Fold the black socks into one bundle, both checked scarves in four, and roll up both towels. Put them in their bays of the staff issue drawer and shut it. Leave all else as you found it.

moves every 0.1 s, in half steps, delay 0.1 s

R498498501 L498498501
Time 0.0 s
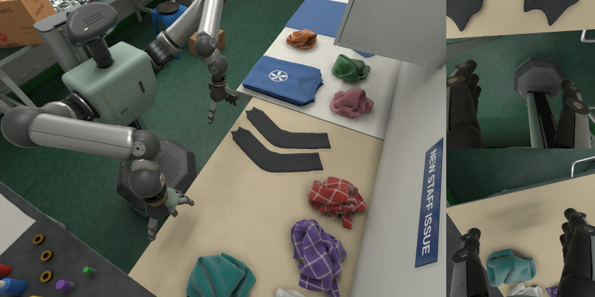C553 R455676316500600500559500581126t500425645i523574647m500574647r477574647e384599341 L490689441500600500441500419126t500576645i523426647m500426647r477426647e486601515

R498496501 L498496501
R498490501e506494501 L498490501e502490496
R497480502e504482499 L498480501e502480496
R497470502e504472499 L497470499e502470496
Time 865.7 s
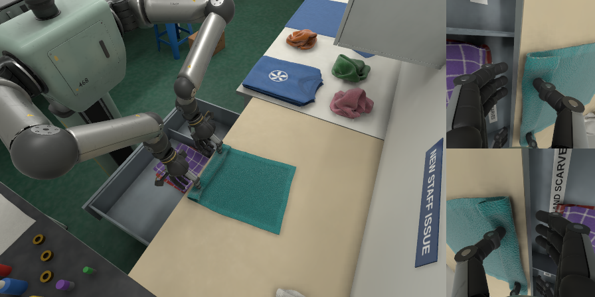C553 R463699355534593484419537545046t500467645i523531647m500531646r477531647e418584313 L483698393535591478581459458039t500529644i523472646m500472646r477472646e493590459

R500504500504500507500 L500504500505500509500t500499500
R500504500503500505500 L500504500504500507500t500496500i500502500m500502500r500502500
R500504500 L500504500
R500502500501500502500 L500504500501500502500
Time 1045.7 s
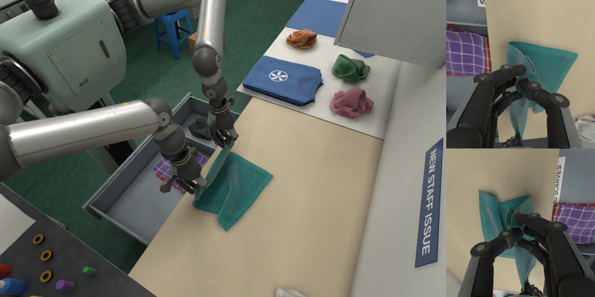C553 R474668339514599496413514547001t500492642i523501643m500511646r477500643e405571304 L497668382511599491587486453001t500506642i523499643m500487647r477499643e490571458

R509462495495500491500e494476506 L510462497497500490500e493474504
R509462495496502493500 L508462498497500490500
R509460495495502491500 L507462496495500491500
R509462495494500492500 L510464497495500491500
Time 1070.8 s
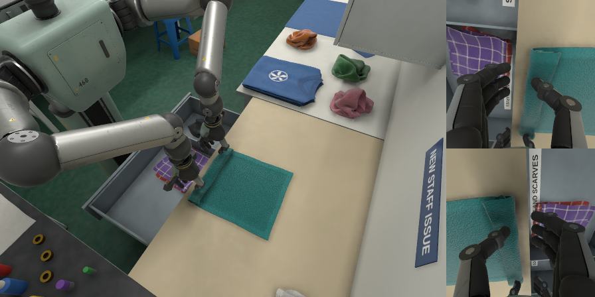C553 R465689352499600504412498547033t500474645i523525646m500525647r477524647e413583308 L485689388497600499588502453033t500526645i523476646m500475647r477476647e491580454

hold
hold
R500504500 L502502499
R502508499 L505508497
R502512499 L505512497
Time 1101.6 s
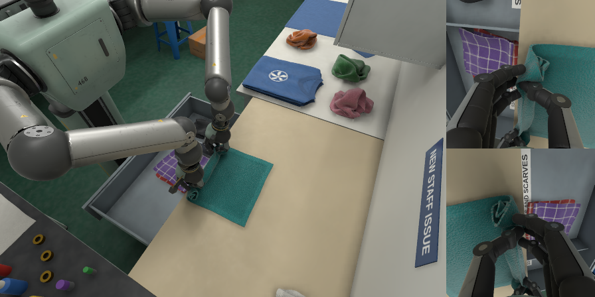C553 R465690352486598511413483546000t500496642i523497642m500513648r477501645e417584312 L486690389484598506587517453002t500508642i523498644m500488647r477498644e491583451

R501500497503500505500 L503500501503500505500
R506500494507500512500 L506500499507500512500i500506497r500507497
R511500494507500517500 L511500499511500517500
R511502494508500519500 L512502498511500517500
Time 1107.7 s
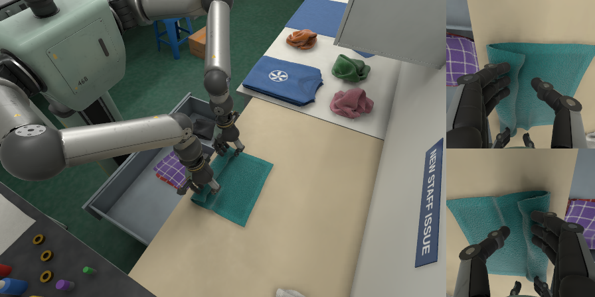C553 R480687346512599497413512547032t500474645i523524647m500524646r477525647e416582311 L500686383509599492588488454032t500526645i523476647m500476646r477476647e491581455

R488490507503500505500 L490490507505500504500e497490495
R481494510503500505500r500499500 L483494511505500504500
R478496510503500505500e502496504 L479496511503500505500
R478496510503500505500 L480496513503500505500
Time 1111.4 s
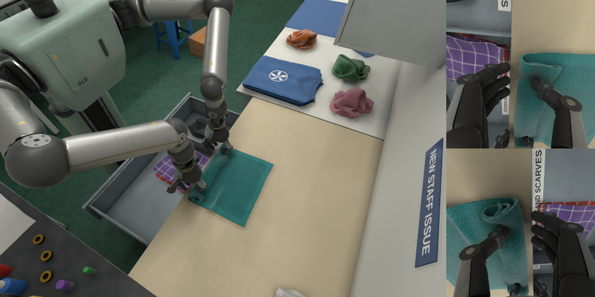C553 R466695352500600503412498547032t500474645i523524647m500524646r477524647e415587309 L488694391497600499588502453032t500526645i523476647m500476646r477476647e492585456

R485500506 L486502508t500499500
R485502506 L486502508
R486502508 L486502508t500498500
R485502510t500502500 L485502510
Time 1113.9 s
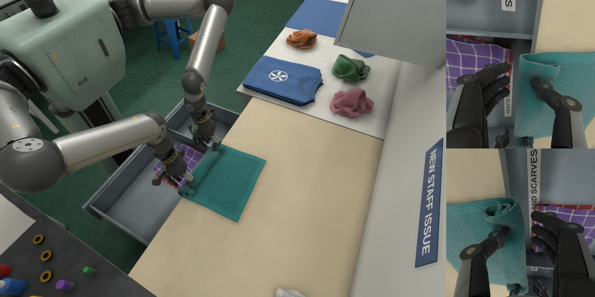C553 R456696357516598494413517547032t500475645i523525647m500525646r477525647e413587307 L478696396514599490587483453032t500525644i523475647m500475646r477475647e493585461

R496506502491502482500 L496508502491498482500t500504501i500498500m500498500r500498500
R497506504491502482500t500496500i500501499m500501500r500501499 L496506502491500482500
R497506504491500482500t500496501r500501500 L496506502491500482500t500505501i500499500m500499500r500499500
R498506501490500481500t500496501m500501500 L498508501490500481500e497508486
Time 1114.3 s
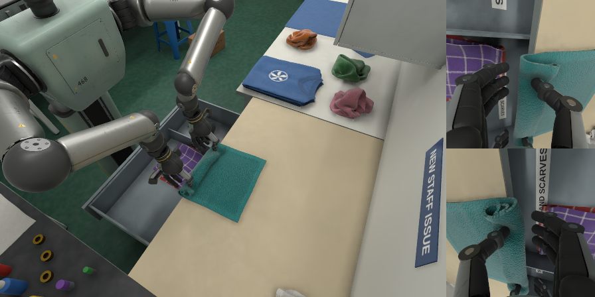C553 R456698358529595487417531546034t500473644i523525647m500525646r477525647e414588308 L478697396527595483584469456035t500526644i523474647m500474646r477474647e493587460

R498506501489500479500i500501500 L498508501489500479500
R498506501489500479500 L500508500489500479500t500504501
R498506501490500481500e524514524 L500508500489500479500
R501506502489500479500 L498508501489500479500
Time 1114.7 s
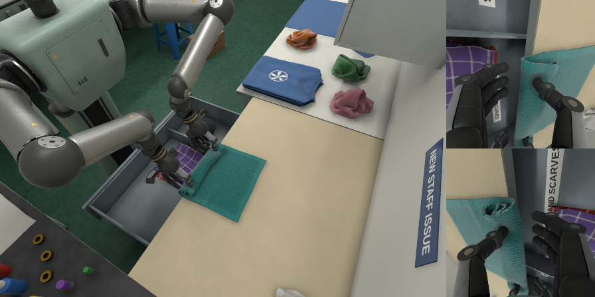C553 R456699357543588480423547543037t500471645i523526646m500526646r477526647e418591312 L478698396540588476578453459038t500529645i523473647m500473646r477473647e492590456

R501506502490500481500t500501500i500499500m500499500r500498500 L498506501490498481500t500500501i500502500m500501500r500502500
R499502503492500486500t500502500 L499502498492498486500t500498500i500501500r500501500
R501500502494500489500t500507498i500497499m500497499r500497499 L501500497494500489500t500493498i500504499m500503499r500503499
R503500501495502491500t500503500i500498500m500497500r500498500 L503500496495500491500t500497500i500503500m500503500r500502500
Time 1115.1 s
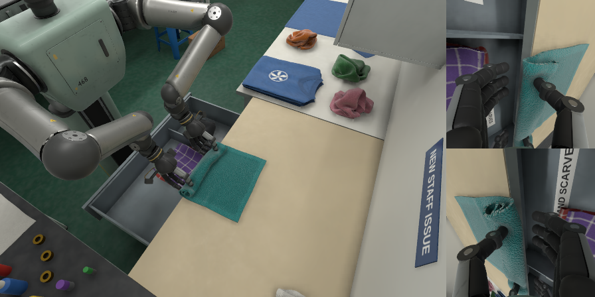C553 R457700357554580474430560539037t500471645i523526646m500526646r477525647e423595318 L479699396552580470571440464038t500530645i523474647m500474646r477474647e491595450

R502500499496502493500t500502500i500499500m500499500 L502500499496500493500t500497500i500501500m500501500
R500500500496500493500t500509498i500496500m500496500r500495499 L500500500495500491500t500491498i500504499m500504499r500505499
R500498500495500491500t500502500i500498500m500498500r500498500 L501500497495500491500t500498500i500502500m500502500r500502500
R502498499t500504500i500496500m500496500r500496500 L501498497t500496500i500504500m500504500r500504500
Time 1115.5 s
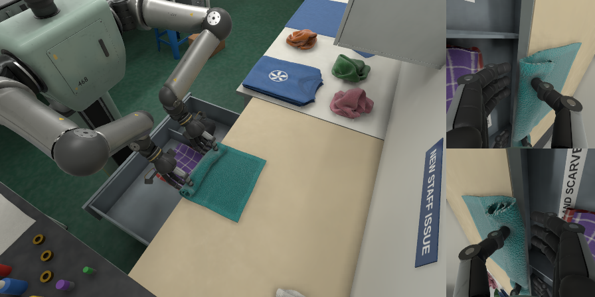C553 R458700357559575471434566537031t500475644i523523646m500523646r477523646e425597322 L480699396557575467567434466031t500525644i523477646m500476646r477477646e490597447

R500496500500500500500t500503500i500499500m500499500r500499500 L500496500t500497501i500503501m500503501r500504501
R500496500t500511497i500495499m500495499r500495499 L499496498501500502500t500497501i500504501m500504501
R502496499501500502500t500501500i500499500m500498500r500498500 L499496498t500496500i500505500m500504500r500505500
R502494499501500502500t500503501i500497501m500496501r500496501 L500496500501500502500t500496500m500505500
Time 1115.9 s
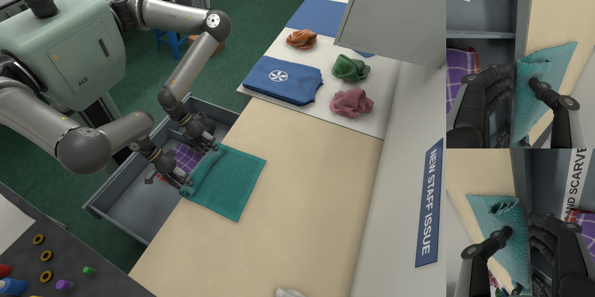C553 R458699356560574470436567537023t500479644i523520646m500520646r477519646e425598322 L480699395558574466566433467024t500522645i523481647m500480647r477481647e490597446

R500494500502500504500i500497501r500497501 L502496499502500504500t500495499i500503499m500503499r500503499
R500494500502500504500t500503501m500496500r500496500 L502494499502500504500t500486495i500507498m500507498r500507498
R502496499502500504500t500504500i500495500m500494500r500495500 L499494498504500503500t500478490i500512496m500512496r500512496
R502496499502500504500t500505500i500495500m500494500r500495500 L499496498503500505500t500478490i500512496m500512496r500512496
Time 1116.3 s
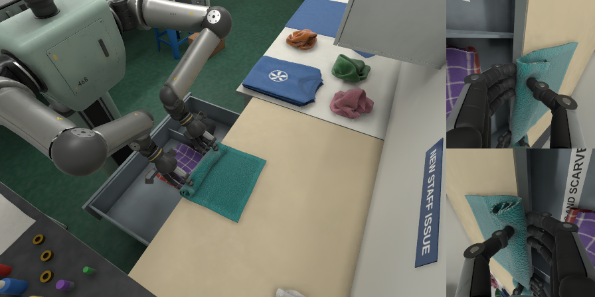C553 R459698356558576471434565537019t500481645i523517647m500517647r477516647e424596320 L481698395557576467567435466015t500517644i523486646m500485646r477485646e491595448

R501496497502500504500t500505500i500495500 L499496498503500505500i500509496r500510496
R500496500502500504500t500506498i500497499m500496498r500497499 L498498501t500483492i500507498m500510497r500508497
Rt500515494i500493497m500491496r500492497
Rt500520491i500491496m500488495r500490496 Lt500485493i500504499m500510497
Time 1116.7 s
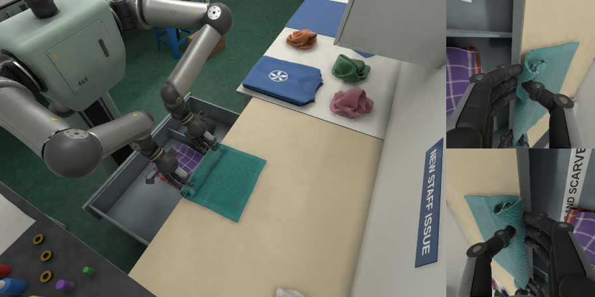C553 R459698356556578472432563538012t500483646i523512647m500513647r477512647e423594318 L481697395555578468569437465005t500511642i523494643m500488645r477492644e491594449

Rt500516493i500493497m500491497r500492497 Lr500506498
Rt500514494i500495499r500495498
Rt500520489i500493497m500488495r500492496 Lt500483492i500505498m500511496r500508497
Rt500522489i500492497m500487495r500491496 Lt500482491
hold
Li500505498m500512496r500508497
Rt500521489m500487495
Ri500493497
hold
R497494499499500498500 L498496501i500505498
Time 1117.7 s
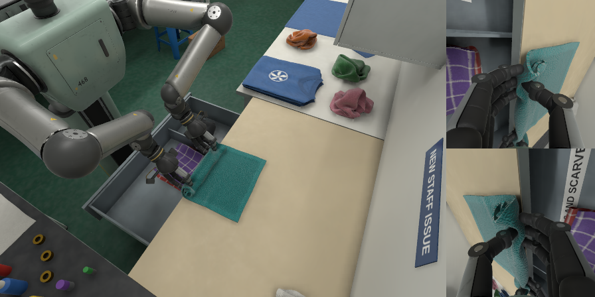C553 R459698356556578472432563538007t500487644i523506644m500512646r477506644e423594318 L481697395554578468569437465005t500511643i523496644m500488646r477493645e491594450

R497488499 L501490502499500498500e500490500
R500486500499500498500 L501486502e499486498
R500486500t500521489 L500486500499500498500t500482491r500508497
R501488497502500504500 L502486499502500504500
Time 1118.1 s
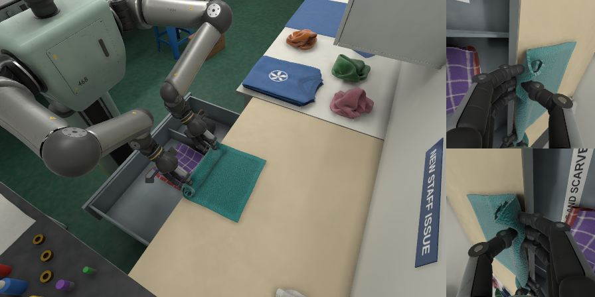C553 R460696356557577472433564538006t500488644i523506644m500512646r477506644e423593318 L481695395555577468569437465005t500510642i523496644m500487646r477493645e491592449

R503488496507500512500 L504488498507500512500
R504488495509500518500e472470465 L504488498510500519500i500505498m500513495r500509496
R504488495510500519500 L504488498510500519500
R506490494511500521500 L505490497510500519500m500514495
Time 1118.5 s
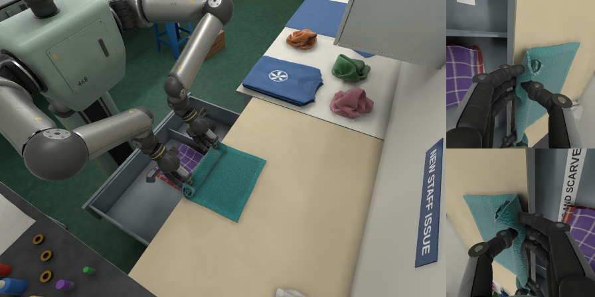C553 R460693355549584476427555541006t500488644i523506644m500512646r477506645e419589314 L482693394547584472574445461005t500509643i523497644m500487646r477493645e492587454

R506492494511500521500m500486495 L505492497511500521500t500482491
R506492494511500521500 L507490496511500521500
R504492495511500521500 L506492499511500521500
R506492494511500521500 L505492497510500522500i500505498r500510496
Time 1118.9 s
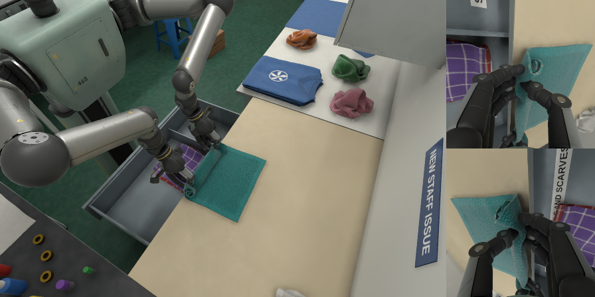C553 R462692354536592484419539544006t500489644i523506644m500513647r477506645e415585309 L484692393534592480581461457005t500509642i523497644m500486647r477493645e492584459

R504494495512500518500 L506494499509500520500
R504494495512500518500 L508494498510500519500m500516494
R503496494511500521500 L505494497511500521500
R505496493511500521500 L505494497511500521500
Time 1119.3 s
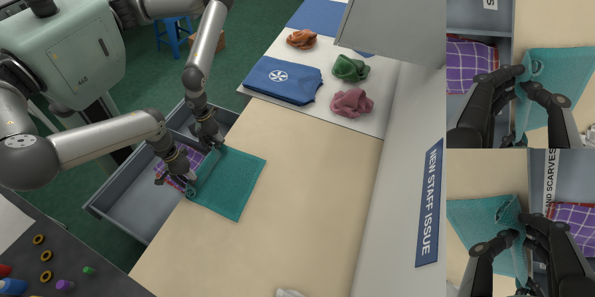C553 R463691354522597492415523547006t500489643i523506644m500513647r477507645e412583306 L485691393519597487586477455004t500508642i523497644m500486647r477492646e493582462

R504496495511500521500r500491496 L506496499510500519500t500483491i500506498
R504496495511500521500 L506496499511500521500
R504496495511500521500 L504496500511500521500r500511495
R502498495511500521500 L506496499510500519500t500483491
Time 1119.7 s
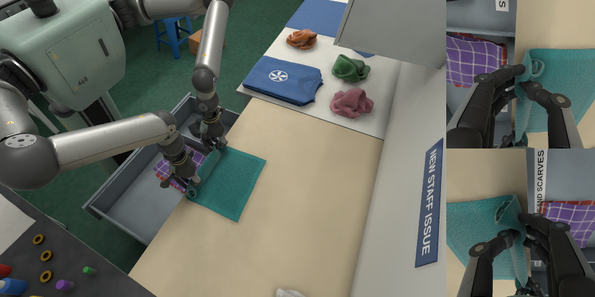C553 R464690353507600500412506547006t500490643i523506644m500514647r477507645e412583307 L486690392503600495588495453004t500508642i523498644m500486647r477492646e492582460

R502500495510498522500e516498517 L506498499510500519500i500505497
R503500494510498522500 L506498499513500520500e495500469
R504498495509500520500 L506498499513502520500
R500500496508502514500 L504498498508500514500
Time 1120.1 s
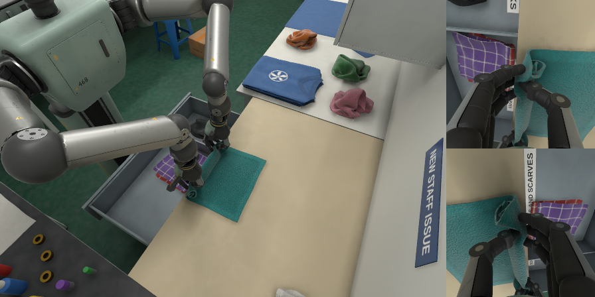C553 R466690353491599508412488546006t500490643i523506644m500514647r477507646e415583310 L487689391488599504587512453004t500507642i523498644m500485648r477492646e492583456

R496502497504500507500
hold
Lm500518493
hold
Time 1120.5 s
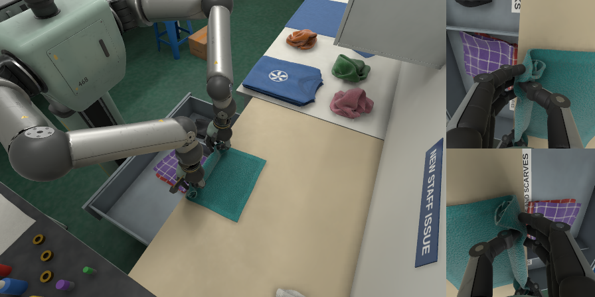C553 R466690353486598511413483546006t500490643i523506644m500514648r477507646e417584312 L487690391484598506587517453004t500507642i523498644m500485648r477492646e491583453

R501500497503502505500 L503500501503500505500
R504500495507500512500 L509500500507500512500
R507502492508500519500 L511500499511500517500
R508502494509500520500 L510502497511500517500
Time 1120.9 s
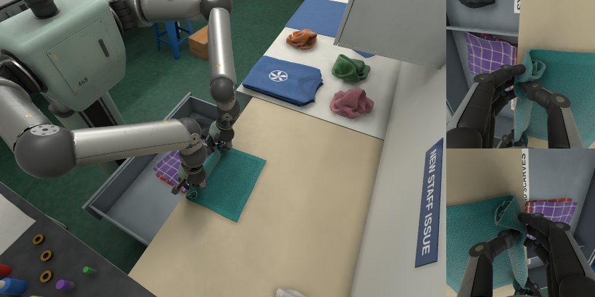C553 R467690352481597514414476545006t500490643i523506644m500514648r477507646e419585313 L488689391478597509585524454004t500507642i523498644m500485648r477492646e491584451

R506502494509500518500 L510502497509500518500
R506502494509500518500 L509500500509500518500
R506502494506500515500 L510500497508500514500
R506500494503500510500 L510502497505500509500
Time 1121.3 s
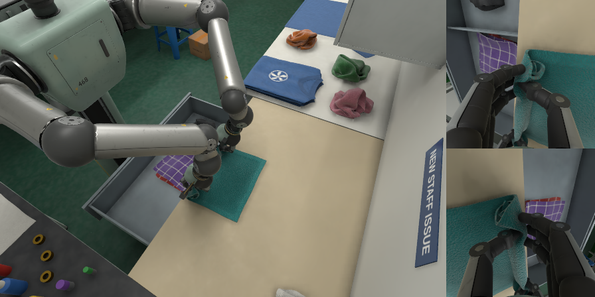C553 R469690351468592521418462542006t500491642i523506644m500514648r477508646e425588321 L490690390465592516581538455004t500506642i523498644m500485648r477492646e488586441

R506502494504500507500 L509504500505500504500
R506502494503500505500m500483493 L509502500505500504500
R506504494501500506500 L508504498503500505500
R506506494501500506500 L511504499502500504500
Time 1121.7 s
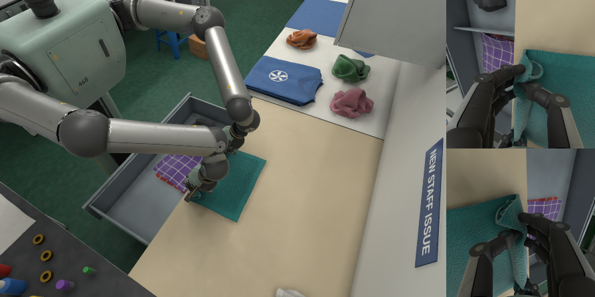C553 R471690350464590523420457541006t500491642i523506644m500514648r477508646e429590328 L493690389461590518579543456004t500506642i523498644m500485648r477492646e485589433

R507506496e519508535 L509504500
R504502495e511498521 L507504501
R504502495498500496500e505500509 L505504502501500497500
R504504495 L504502500500500496500
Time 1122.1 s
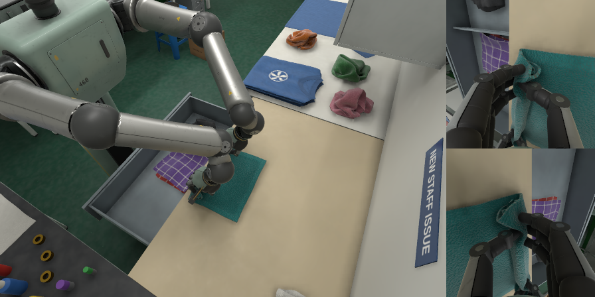C553 R473691349462589523420455541006t500491642i523506644m500514648r477508646e431591334 L495691388459589519578545457004t500506642i523498644m500485648r477492646e483591429

R504504495498502496500 L506504499
R503506496 L507506501498500496500
R501504497497500499500
hold
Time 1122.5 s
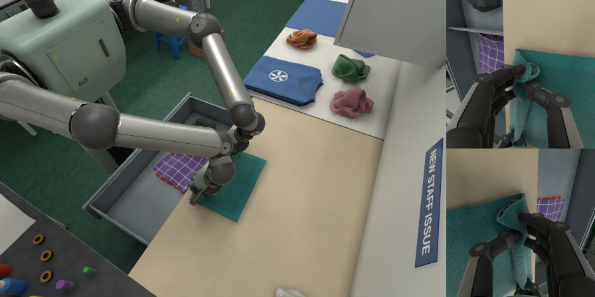C553 R475692349464590523420457542006t500491642i523506644m500514648r477508646e431591334 L497692387461590518579542456004t500506642i523498644m500485648r477492646e482591428

R497500499499500498500
hold
R495500498
hold
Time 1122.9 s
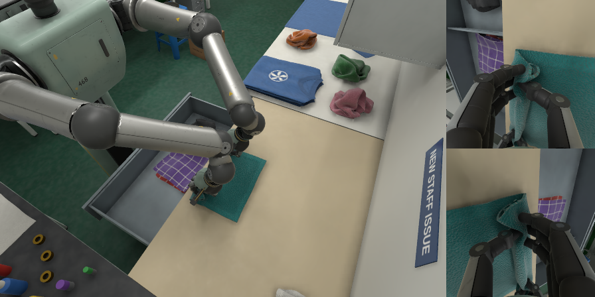C553 R475692349464591522419458542006t500491642i523506644m500514648r477508646e431591334 L497692387462591518579542456004t500506642i523498644m500485648r477492646e482591428

Rt500517491 L499500503m500517493
R497500499497500499500t500513495i500496499m500486495r500493497 L499500503498500496500t500487494i500504499m500516494r500510496
R498498496495500496500t500510496i500498499m500488495r500494497 L501498502497500495500t500496499i500498501m500511496r500504498
R499498498494500489500t500508497i500499499m500489496r500496498 L502498504496500488500t500504502i500493502m500505498r500499500
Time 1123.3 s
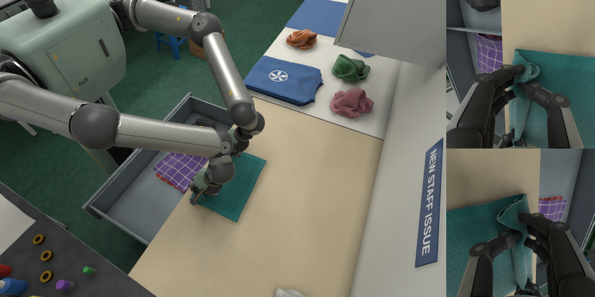C553 R475692349465591521419459542006t500491643i523506645m500515648r477508646e431591334 L497692387463591517580541456004t500506642i523498644m500485648r477492647e483591429

R498500496492502484500t500502499i500502500m500493497r500499499 L499500503494500485500t500506503i500492502r500498500
R500500496491502482500t500497501i500505501m500497498r500503500 L501500502492498484500t500508503i500490502m500503498r500497500
R501500497491500482500t500496502i500505502r500503501 L500500500492500484500i500494501m500504498r500499499
R502500499492500484500t500495502i500506502m500499499r500505501 L501500502492500484500t500506501i500496500m500501499r500497499
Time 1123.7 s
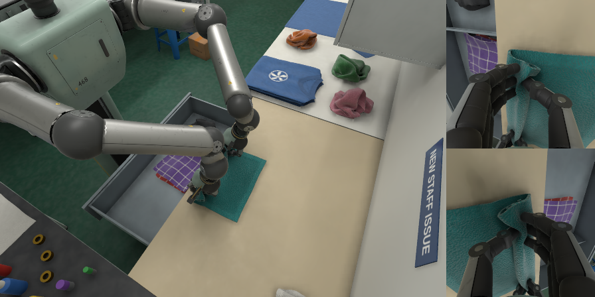C553 R476693348475595516415470544010t500488644i523510645m500515648r477511646e427588326 L498693387472595512584530454009t500513645i523489647m500487647r477488647e486589437

R502498499492500486500m500498499 L502498499492500484500i500499500m500502499r500498499
R502498499492502486500t500495501i500506501m500500499r500505500 L502498499492500486500t500505500i500498500m500499499r500496500
R502498499492502486500t500498500i500504501m500498499r500502500 L502500499492500486500t500501499i500499500
R502498499493500488500t500496500i500506501m500501499r500504500 L502500499493500488500t500501499i500497500m500497500
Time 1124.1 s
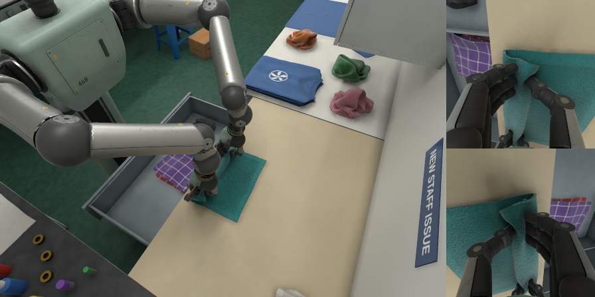C553 R477693347486598511413482546015t500483646i523515647m500515647r477516647e424586320 L499693386483598507586518453014t500519646i523486647m500487646r477485646e489586444

R504498498494500489500t500500499i500504500m500499499r500502500 L501498497494500489500t500499499m500497500
R504500498494500489500t500499500i500505500m500502499r500504500 L502498499494498489500t500501500i500497500m500496500r500498500
R504500498496500488500t500500499m500501499r500502499 L502498499494498489500
R502498499496500488500t500498499i500504499m500503499r500504499 L504498498494500489500t500502500i500497500m500496500r500497500
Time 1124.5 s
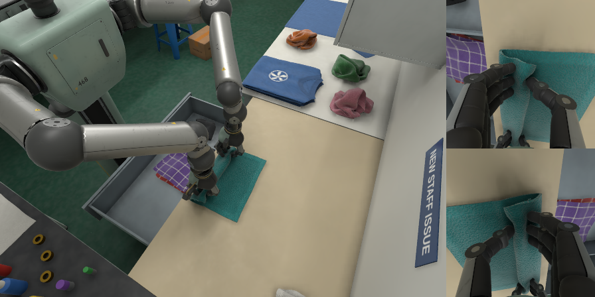C553 R478693347493600506412491547018t500481645i523520647m500517646r477519647e421585317 L499692386491600502588509453018t500519645i523483647m500483646r477482647e490585448

R502500499495500491500t500499500i500502500r500502500 L504500498495500491500i500499500m500497501
R502500499493500488500t500497500i500503500m500503500r500503500 L502500499493500488500t500503500i500497500m500496501r500497500
R502500499492500484500t500497500m500503500r500503500 L502500499492500484500t500502500r500499500
R502500499490502481500t500496500i500503500m500504501r500503500 L502500499491500482500t500503500i500496500m500496500r500497500
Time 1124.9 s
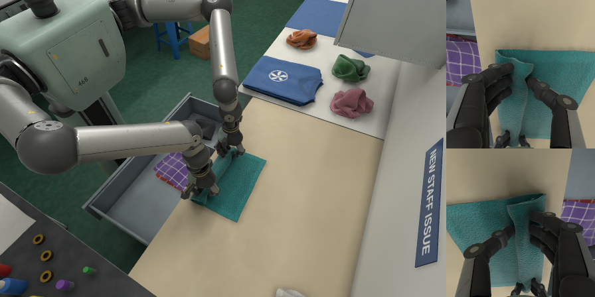C553 R479693346502600502412501547023t500480645i523523647m500521646r477522646e419584315 L501692385500600498588499453024t500521645i523480647m500479647r477478647e491585451

R502500499490502481500 L502502499491500482500t500501500m500498500r500499500
R504502498491500482500t500497500i500502500m500503501r500502500 L502502499491500482500t500503500i500496500m500496500r500497500
R505504497492500484500t500497500m500503500 L504504498491500482500t500502500m500498501r500500499
R504504495492500484500t500497500i500502500m500504500r500502500 L504504498492500484500t500504500i500495499m500497500r500498499
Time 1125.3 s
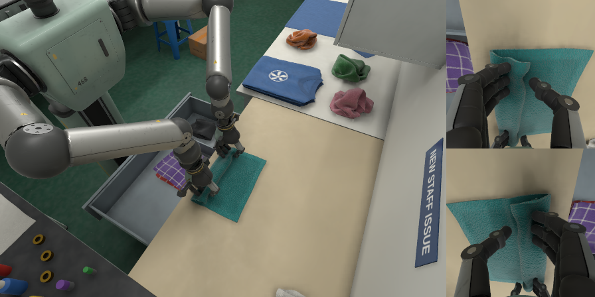C553 R479693346515599495413515547031t500476645i523526646m500524647r477526646e417583312 L501692385512599491587485454030t500523645i523476647m500475646r477475647e492584456

R503504496492500486500i500501500 L504506500492500486500
R503504496494500489500 L504506500494500489500i500497500
Ri500499500m500501500r500499500
Ri500498501r500498500 Li500499501m500500501
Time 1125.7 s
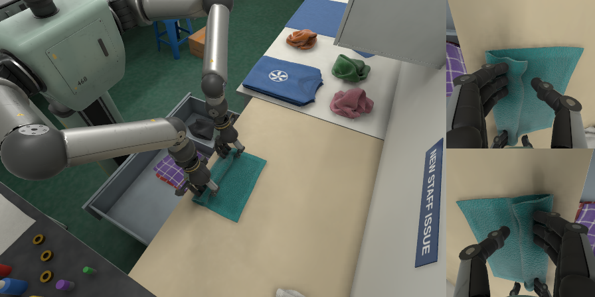C553 R480692346523597491415524546035t500474645i523528646m500527646r477528646e416583311 L502692384521597486585475454036t500526645i523473646m500473646r477473646e492584458

Rm500500501 Li500500501m500501501r500501501
Ri500497501r500497500 Li500501501r500502501
R501502497500500500500m500500501 L500502500501500502500m500502501
R501496497502500504500r500497500 L502496499502500504500i500501501
R501492497503500505500i500499500r500500501 L502492499505500504500t500499500i500501500m500500501r500501500
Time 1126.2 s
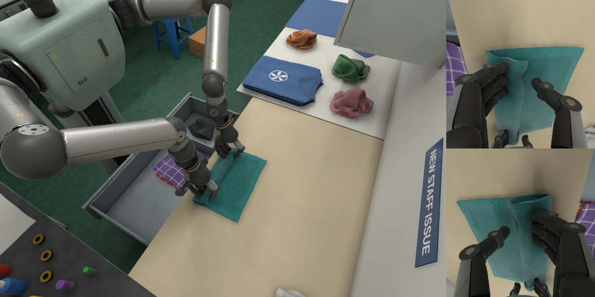C553 R480692346522597491415524546034t500474645i523526647m500525647r477526646e416583311 L502692384519597486586477454035t500526645i523474647m500474647r477474647e492584458

R502488499503500505500i500499500m500499500r500498500 L500488500506500506500t500500499i500502500m500502500r500502500
R500484500504500507500i500498500 L500484500504500507500t500500499
R498484501504500507500 L498484501503500505500t500501500m500502499r500502500
R498484501504500507500i500499500r500499500 L498484501504500507500t500500501r500501500
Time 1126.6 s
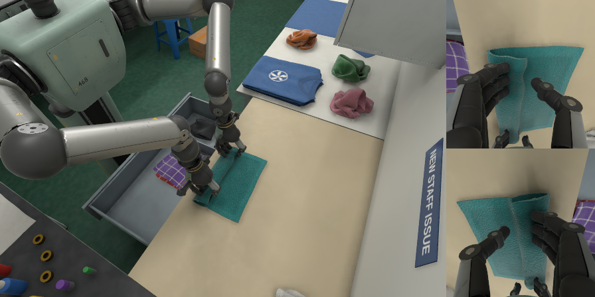C553 R481690345517598494414518547034t500474645i523524647m500525647r477525647e416581311 L503689384515598489587482454033t500526644i523475647m500475647r477475647e492582457

R498482501504500507500 L498484501504500507500
R498482501504500507500 L500482500504500507500t500499500
R498484501504498507500 L500484500504500507500
R494486501504498507500 L493486504504500507500
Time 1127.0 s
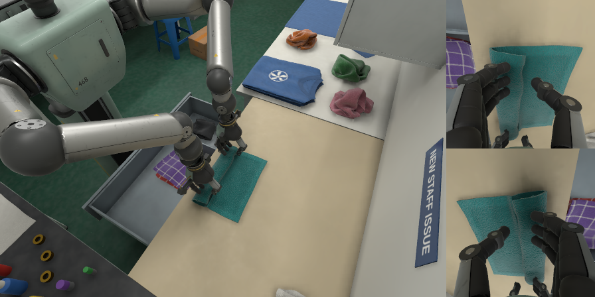C553 R481686346512599497413512547033t500474645i523524647m500525647r477524647e416580312 L503686384509599492588488453032t500526645i523475647m500476646r477476647e492581456

R485492506503500505500 L484492508504500507500
R477496512503500505500 L478494510503500505500e499494498
R475498513503500505500 L474496511503500505500e499494498
R475496513503500505500 L475496513503500505500
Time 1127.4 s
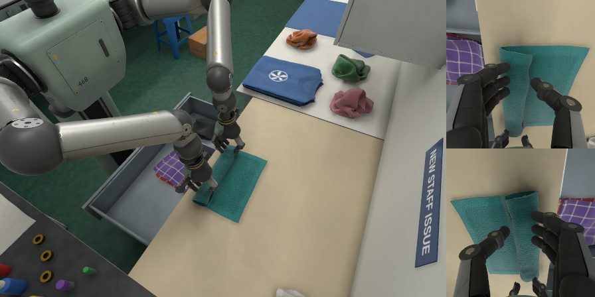C553 R478685347507600499412507547033t500474645i523524647m500525647r477524647e416579312 L499684386505600494588493453032t500525645i523476647m500476646r477476647e491579456

R475496513503500505500 L476498515503500505500
R475496513503500505500 L475496513503500505500
R475496513504500507500 L475496513503500505500
R475498513504500507500 L475496513503500505500
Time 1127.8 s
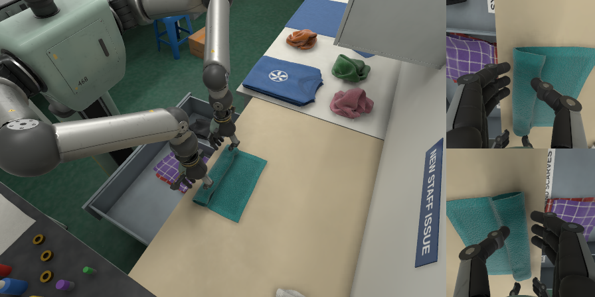C553 R472684350503600501412502547033t500474645i523524647m500525647r477524647e415578311 L494684389501600497588498453032t500525645i523476647m500476646r477476647e491579458

R477498512503500505500 L475496513503500505500
R481498510502500504500 L482498509503500505500
L489498506
hold
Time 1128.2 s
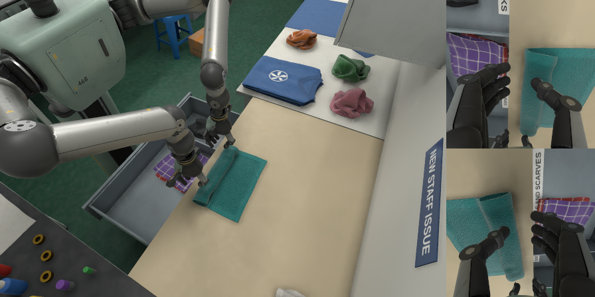C553 R468684352500600503412498547033t500474645i523524647m500525647r477524647e414578310 L490684391497600499588502453032t500525645i523476647m500476646r477476647e492579459

hold
hold
R502504499 L502506499
R505510497 L503510496
R506512494 L503512496
